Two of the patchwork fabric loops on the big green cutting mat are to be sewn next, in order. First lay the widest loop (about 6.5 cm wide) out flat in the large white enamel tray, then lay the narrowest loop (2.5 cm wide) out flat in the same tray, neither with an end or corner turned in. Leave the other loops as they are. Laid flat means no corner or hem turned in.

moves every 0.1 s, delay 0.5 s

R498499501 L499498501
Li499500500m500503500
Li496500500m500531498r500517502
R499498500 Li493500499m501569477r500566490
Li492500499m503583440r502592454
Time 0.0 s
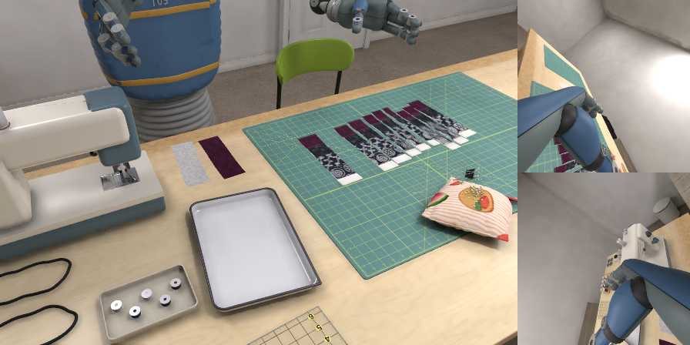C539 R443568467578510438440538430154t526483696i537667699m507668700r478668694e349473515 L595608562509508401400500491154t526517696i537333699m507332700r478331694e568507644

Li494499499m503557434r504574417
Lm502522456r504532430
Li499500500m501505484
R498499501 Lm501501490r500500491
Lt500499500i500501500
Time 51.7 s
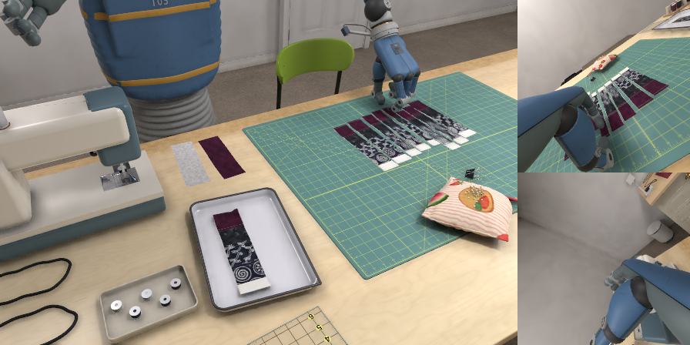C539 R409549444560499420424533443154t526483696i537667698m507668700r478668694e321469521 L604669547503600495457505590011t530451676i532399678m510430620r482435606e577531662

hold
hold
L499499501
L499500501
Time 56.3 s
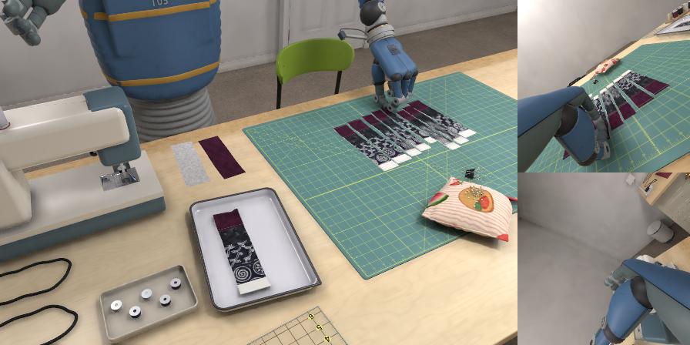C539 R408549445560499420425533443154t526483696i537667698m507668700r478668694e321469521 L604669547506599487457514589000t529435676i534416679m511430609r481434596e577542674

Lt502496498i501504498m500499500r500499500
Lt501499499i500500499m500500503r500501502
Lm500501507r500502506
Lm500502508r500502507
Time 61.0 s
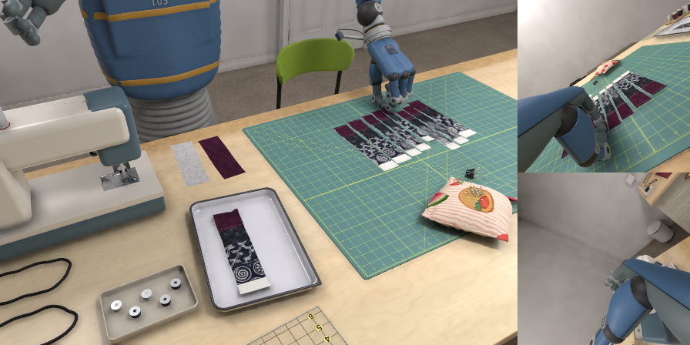C539 R408549445560499420425533443154t526483696i537667698m507668700r478668694e321469521 L602671548506599486457516589000t529437676i534416679m511430620r482436606e577546676

Lm500501495r500500495
Lm500500495r500500495
Lt501493497m500500495r500499495
Lm500500495r500499496
Lm500500495r500499496
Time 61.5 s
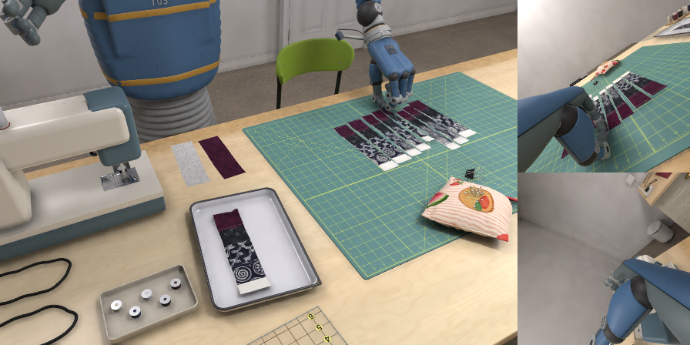C539 R408549445560499420424533443154t526483696i537667698m507668700r478668694e321469521 L602671548506599485457516589000t529436676i534416679m511429616r482435604e577546676

L499497502501500499500m500500495r500499496
L499494502m500500495r500499496
L500487500m500499496r500499497
L500480498m500498497r500498498
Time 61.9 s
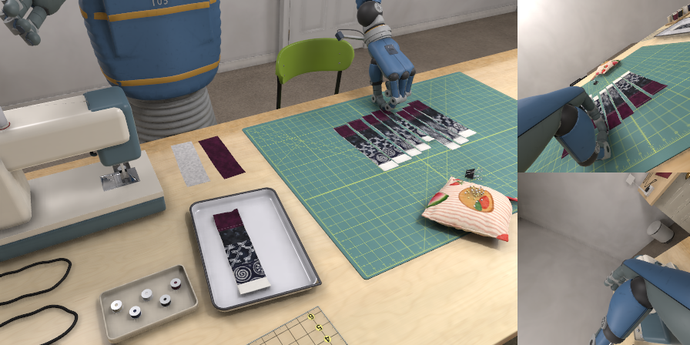C539 R408549445560499420424533443154t526483696i537667698m507668700r478668694e321469521 L602671548506599485457516589000t529436676i534416679m511430610r482434597e577546676

L500480497
L500486498
L500493500
hold
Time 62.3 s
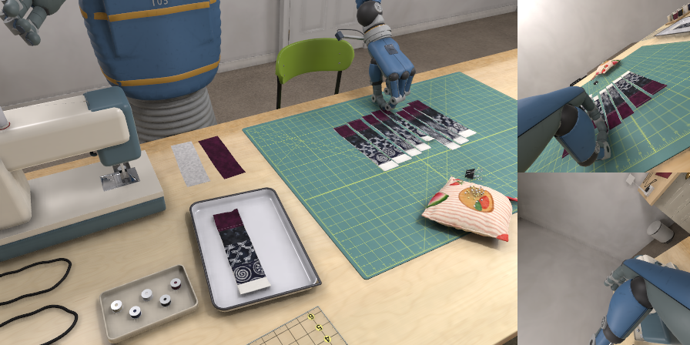C539 R408549445560499420424533443154t526483696i537667698m507668700r478668694e321469521 L603670548507599486457516589000t529436676i534416679m511430603r481433592e577545676

hold
hold
L500491498498500499500
L501483494496500498500
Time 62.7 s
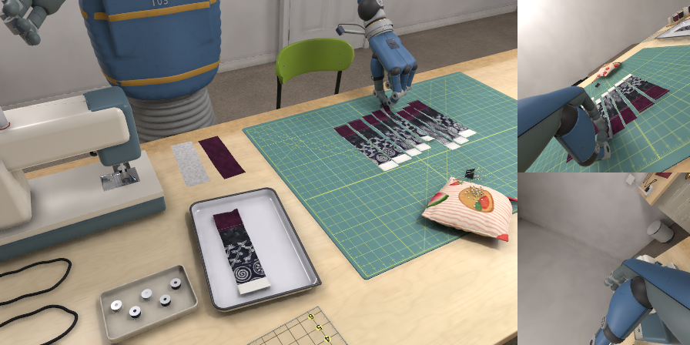C539 R408548445560499420425533443154t526483696i537667698m507668700r478668694e321469521 L603666547507599486457516589000t529436676i534416679m511428601r481431590e576542676

L505468486492500496500
L509455479489500494500
L513447473486500493500e498517515
L515445471486500493500e499516510
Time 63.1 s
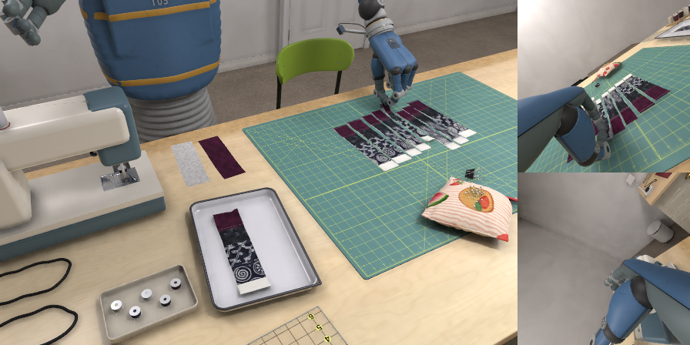C539 R408549445560499420424533443154t526483696i537667698m507668700r478668694e321469521 L603665547507599486457516589000t529436676i534416679m511428601r481431590e576542676

L516445469485500493500
L516445469485500493500
L515444470485500493500
L514442472485500493500
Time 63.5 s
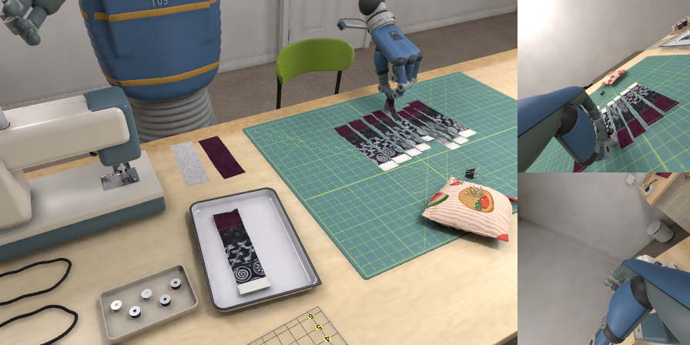C539 R408548445560499420425533443154t526483696i537667698m507668700r478668694e321469521 L606653540513596475458528586000t529436676i534416679m511428601r481431590e575546682

L512439477486500493500
L510437481486500493500
L507435485487500494500
L505436487487500494500
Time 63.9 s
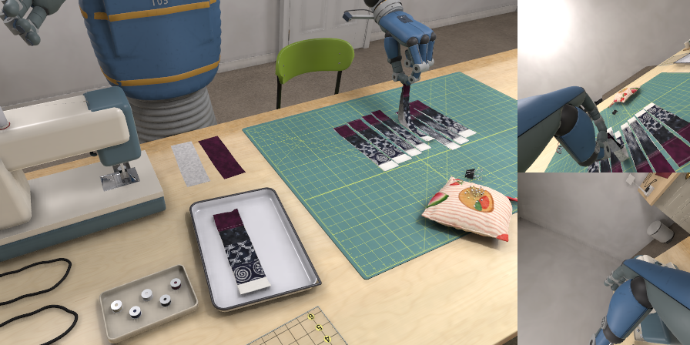C539 R408549444560499420424533443154t526483696i537667698m507668700r478668694e321469521 L612636528520590461461544581000t529436676i534416679m511428601r481431590e575549683

L504446491490500495500
L502462494493500497500
L501478498496500498500
hold
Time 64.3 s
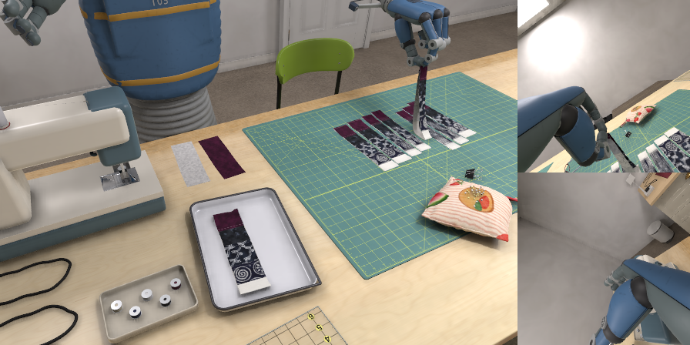C539 R408549445560499420425533443154t526483696i537667698m507668700r478668694e321469521 L617616520526581448465558573000t529436676i534416679m511428601r481431590e575551684

hold
hold
L498497501499500500500
L498497501
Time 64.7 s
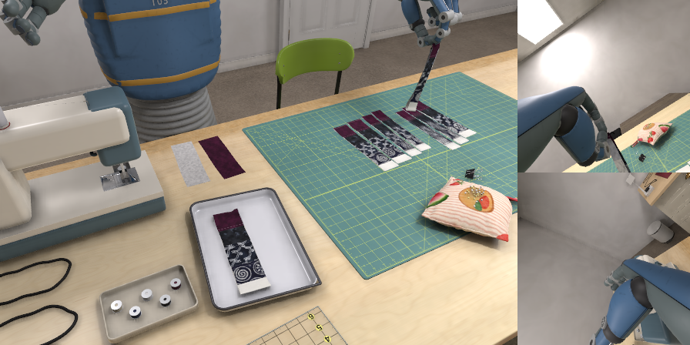C539 R408548445560499420425533443154t526483696i537667698m507668700r478668694e321469521 L618602517529576441467565568000t529436676i534416679m511428601r481431590e575551686

hold
hold
hold
hold
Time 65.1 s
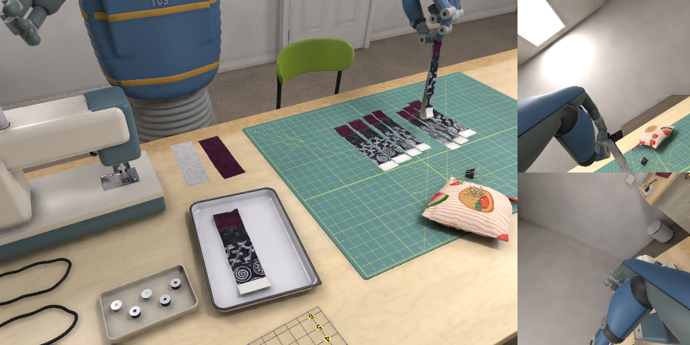C539 R408549445560499420424533443154t526483696i537667698m507668700r478668694e321469521 L618601516530574440468567567000t529436676i534416679m511428601r481431590e575551686

hold
hold
hold
hold
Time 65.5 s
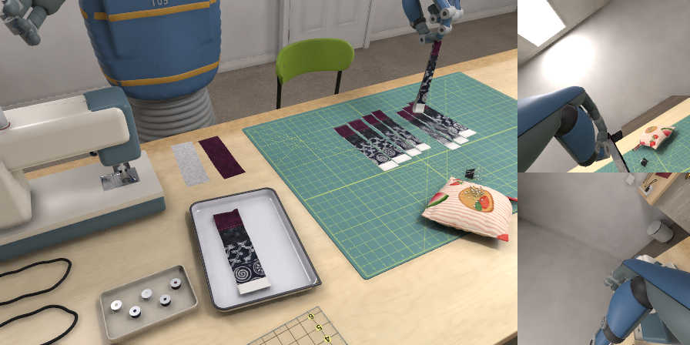C539 R408549445560499420424533443154t526483696i537667698m507668700r478668694e321469521 L618601516529574440468567567000t529436676i534416679m511428601r481431590e575552686

hold
hold
hold
hold
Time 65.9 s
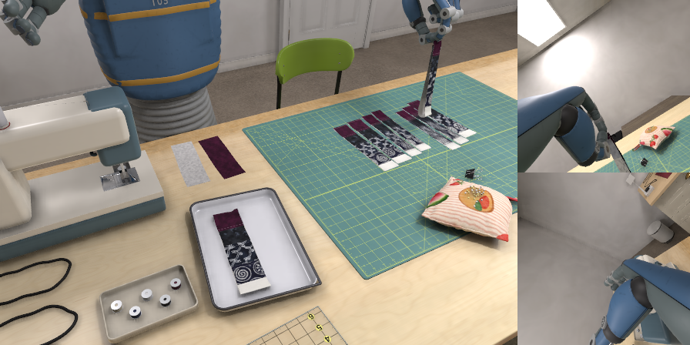C539 R408549445560499420424533443154t526483696i537667698m507668700r478668694e321469521 L618601516529574440468567567000t529436676i534416679m511428601r481431590e575552686

hold
hold
hold
hold
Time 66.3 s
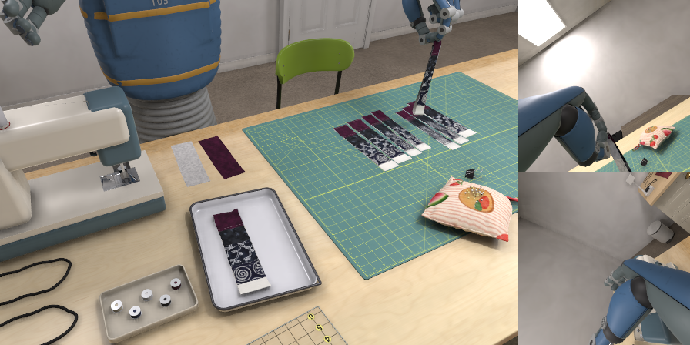C539 R408549445560499420424533443154t526483696i537667698m507668700r478668694e321469521 L618601516529574440468567567000t529436676i534416679m511428601r481431590e575552686

hold
hold
hold
hold
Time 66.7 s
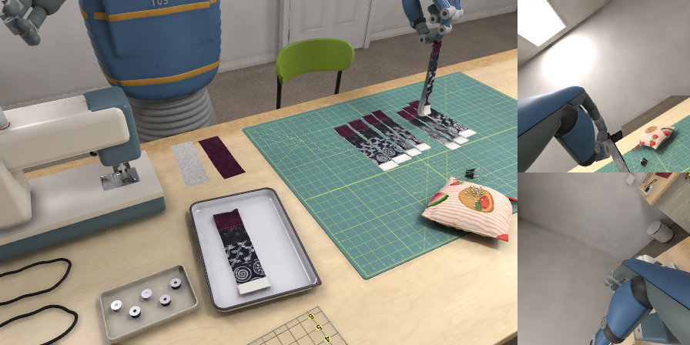C539 R408549445560499420424533443154t526483696i537667698m507668700r478668694e321469521 L618601516529574440468567567000t529436676i534416679m511428601r481431590e575552686

hold
hold
hold
hold
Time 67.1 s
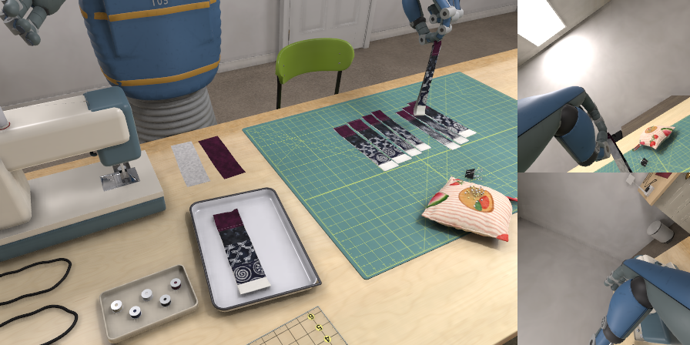C539 R408549445560499420424533443154t526483696i537667699m507668700r478668694e321469521 L618601516529574440468567567000t529436676i534416679m511428601r481431590e575552686

hold
hold
hold
hold
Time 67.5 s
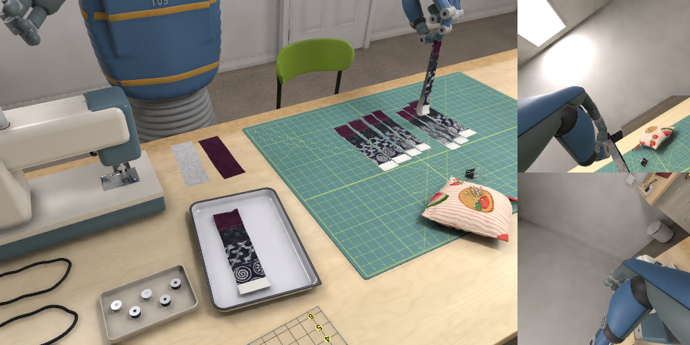C539 R408549445560499420424533443154t526483696i537667698m507668700r478668694e321469521 L618601516529574440468567567000t529436676i534416679m511428601r481431590e575552686

hold
hold
hold
hold
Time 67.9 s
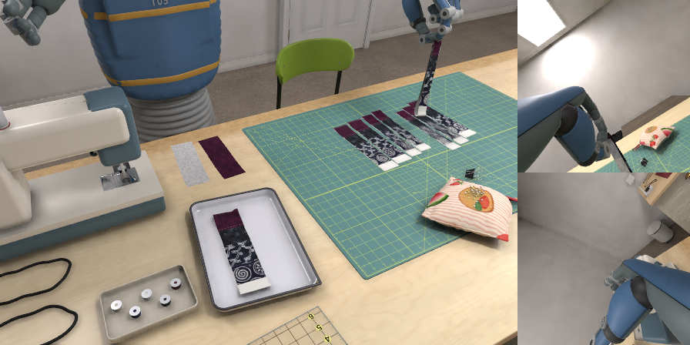C539 R408549445560499420424533443154t526483696i537667698m507668700r478668694e321469521 L618601516529574440468567567000t529436676i534416679m511428601r481431590e575552686

hold
hold
hold
hold
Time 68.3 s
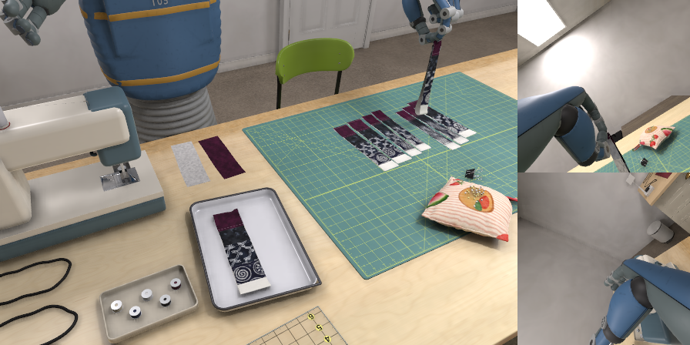C539 R408549445560499420424533443154t526483696i537667698m507668700r478668694e321469521 L618601516529574440468567567000t529436676i534416679m511428601r481431590e575552686

hold
hold
hold
hold
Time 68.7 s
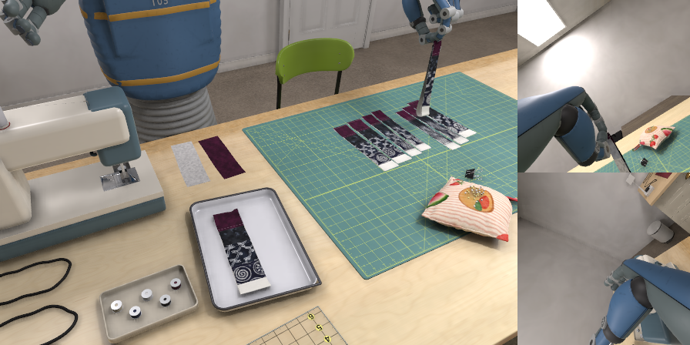C539 R408549445560499420424533443154t526483696i537667698m507668700r478668694e321469521 L618601516529574440468567567000t529436676i534416679m511428601r481431590e575552686

L497497499
L495497496
L491497490
L487497484500499499500
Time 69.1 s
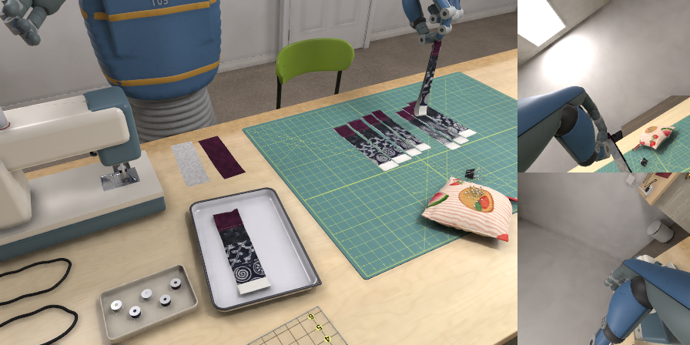C539 R408549445560499420424533443154t526483696i537667698m507668700r478668694e321469521 L618601516529574440468567567000t529436676i534416679m511428601r481431590e575552686

L483498476
L478498469501499498500e508480460
L474498461501498498500
L469499455501498498500
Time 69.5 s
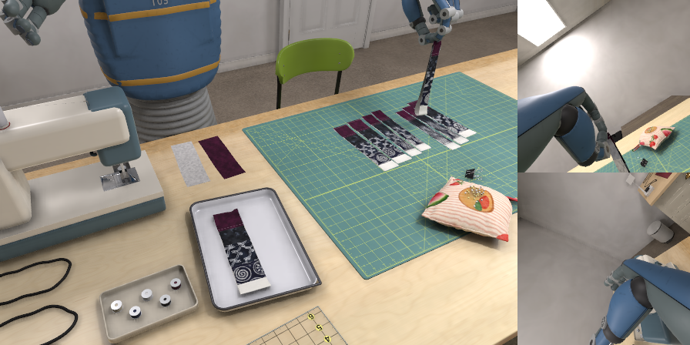C539 R408548445560499420424533443154t526483696i537667699m507668700r478668694e321469521 L617601515529574440468567567000t529436676i534416679m511428601r481431590e575550684

L465499449501498498500
L463499445501498498500
L462498443501498498500
L462498443501498498500e493480422
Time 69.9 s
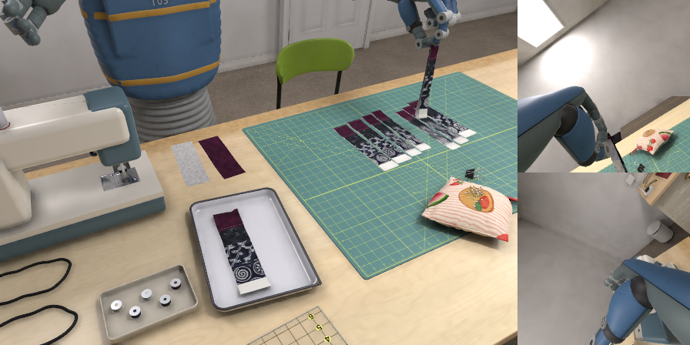C539 R408548445560499420424533443154t526483696i537667698m507668700r478668694e322469520 L612601505531574441467567567000t529436676i534416679m511428601r481431590e577545674

L462499443501497498500e489484421
L462499443501497497500e486488423
L461498443
L462498443500498497500
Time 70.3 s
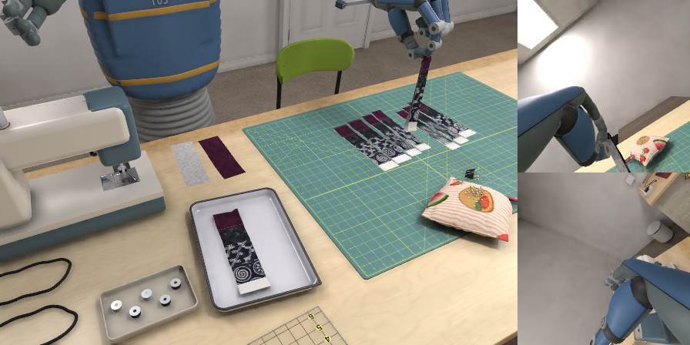C539 R408549444560499420424533444154t526483696i537667698m507668700r478668694e322469520 L602602490533574442467567567000t529436676i534416679m511428601r481431590e578538659

L462498443500498498500
L462499442500498498500
L462498442500498497500e467499428
L462498443500497497500e465504431
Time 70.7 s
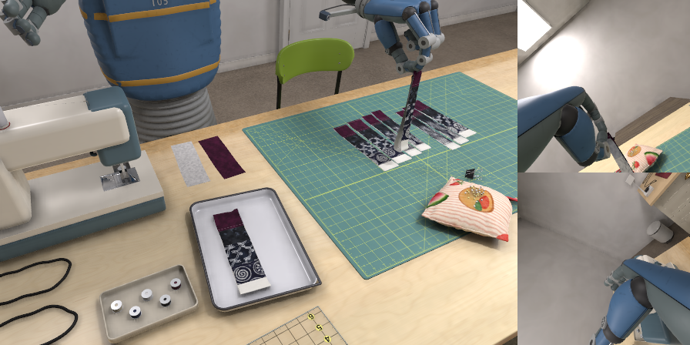C539 R408548445560499420424533444154t526483696i537667698m507668700r478668694e322469521 L589602469537575445466566567000t529436676i534416679m511428601r481431590e574530628

L462498443500497497500e462508432
L462497443500497497500e459511434
L462498443500498497500
L463498443500498497500
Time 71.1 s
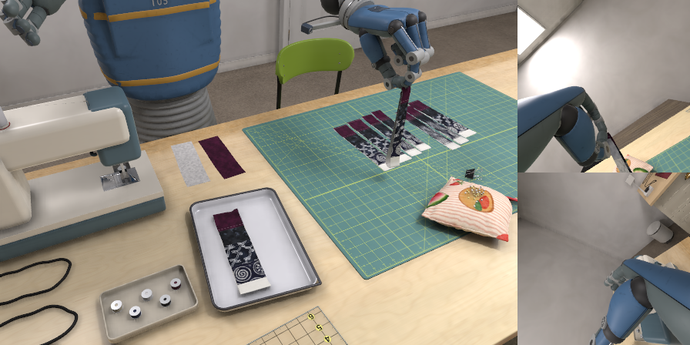C539 R408549444560499420424533444154t526483696i537667698m507668700r478668694e322469521 L577603449539574446465566566000t529436676i534416679m511428601r481431590e565527605

L463498444500498497500
L463497443499498498500
L463497444499498498500e444527445
L464497444499498498500e441532448
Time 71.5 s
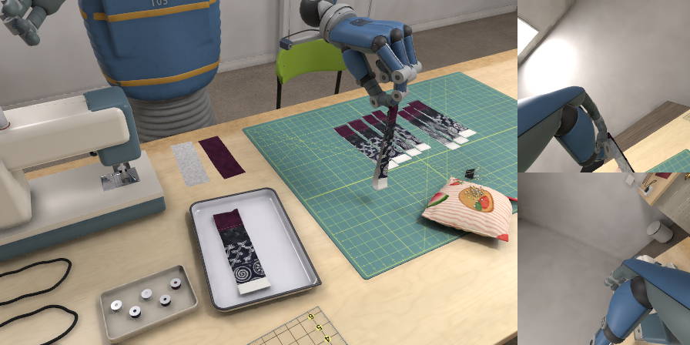C539 R408549444560499420424533444154t526483696i537667699m507668700r478668694e322469521 L565603430543574449465566566000t529436676i534416679m511428601r481431590e553529584

L465497446499498497500e438536452
L467497449499498497500
L471496455
L475496462498499497500
